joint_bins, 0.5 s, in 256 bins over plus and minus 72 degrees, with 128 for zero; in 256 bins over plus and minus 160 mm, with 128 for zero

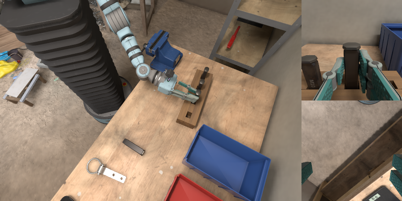R joints 69 0 46 0 -115 0, 553 -211 246, 0 0 -100, 0 100 0, 120. L joints 28 16 43 -83 -39 -72, 548 529 106, 61 78 -15, 78 -62 0, 24. Torso joints 490. Camera 793 313 662, -43 6 -90, 23 97 -5

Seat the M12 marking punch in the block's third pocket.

128 128 128 128 128 128 255 138 126 100 102 128 157 114 128
